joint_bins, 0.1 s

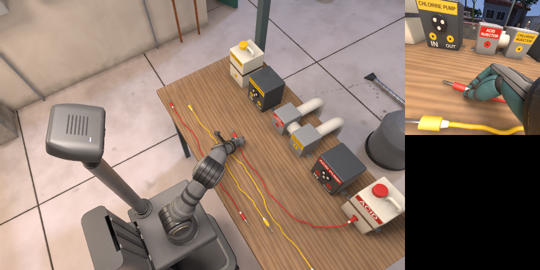R joints 0 34 34 122 38 -30 8, 485 257 872, 18 57 -81, 95 -30 0, 0, tips 14 30 105, 13 47 106, 6 37 62. Torso joints 539. Base. Camera 120 -319 2106, 16 48 -86, 88 -47 -10

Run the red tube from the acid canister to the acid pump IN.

127 119 127 130 137 133 125 0 128 128 128 128 128 128 128 128 127 128 128 128 128
